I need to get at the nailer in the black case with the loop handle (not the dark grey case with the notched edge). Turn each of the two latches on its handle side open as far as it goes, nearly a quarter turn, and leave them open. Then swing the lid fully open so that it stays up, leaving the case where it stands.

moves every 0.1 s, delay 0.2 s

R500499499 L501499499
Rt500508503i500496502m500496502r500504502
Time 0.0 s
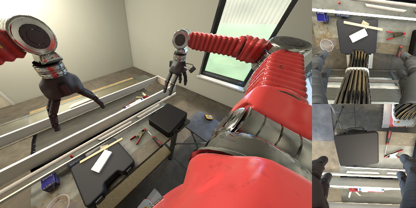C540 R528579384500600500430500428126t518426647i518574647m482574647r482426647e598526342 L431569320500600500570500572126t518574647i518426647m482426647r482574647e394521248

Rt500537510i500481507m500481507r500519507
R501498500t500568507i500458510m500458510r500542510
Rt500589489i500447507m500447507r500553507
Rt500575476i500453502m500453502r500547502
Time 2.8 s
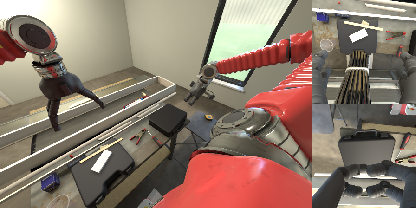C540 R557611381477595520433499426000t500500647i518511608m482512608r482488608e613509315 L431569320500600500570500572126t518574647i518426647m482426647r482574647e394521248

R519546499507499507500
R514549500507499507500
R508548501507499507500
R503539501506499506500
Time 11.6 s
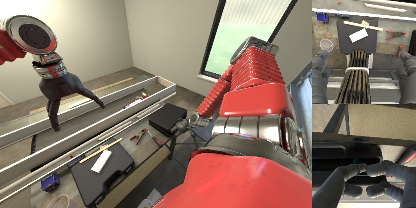C540 R532650366460585535434501425000t501500647i518511608m482512608r482488608e582522352 L431569320500600500570500572126t518574647i518426647m482426647r482574647e394521248

R480450517e470448491
R475453521e470454489
R472457524t499499501e476462487
R470461526t499498501e476469488
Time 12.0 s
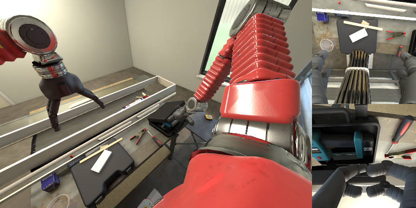C540 R524629373461585535434501425000t500501646i518511608m482512608r482488608e570500348 L431569320500600500570500572126t518574647i518426647m482426647r482574647e394521248

R468465528e473475491
R467471528t500500499e476483495
R468475528t500501499e477489497
R473481524e480494499
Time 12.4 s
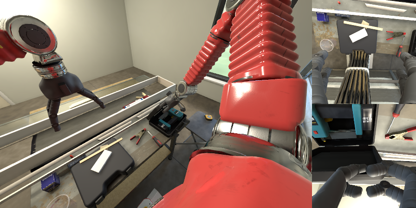C540 R510615385461585535434501425000t500499647i518511608m482512608r482488608e559489344 L431569320500600500570500572126t518574647i518426647m482426647r482574647e394521248

R479486518e485497500
R487488511t500499501e494497499
R493488506e499497497
R495489505t501500500e500497498
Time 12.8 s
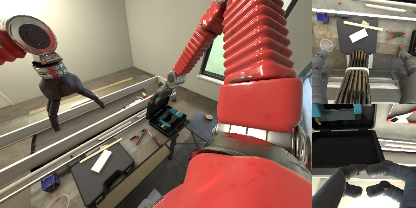C540 R501608394461585535434500425000t500500646i518511608m482512608r482488608e552486343 L431569320500600500570500572126t518574647i518426647m482426647r482574647e394521248

R494493505e497500500
R492501507e493504505
R492508507e491508508
R491506508e491508508
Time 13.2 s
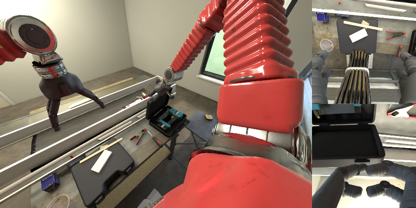C540 R498606397460585535434501425000t500500646i518511608m482512608r482488608e551486344 L431569320500600500570500572126t518574647i518426647m482426647r482574647e394521248

R489504509499500500500t500499501e491508507
R479505517
R471506524t500498502
R469509526
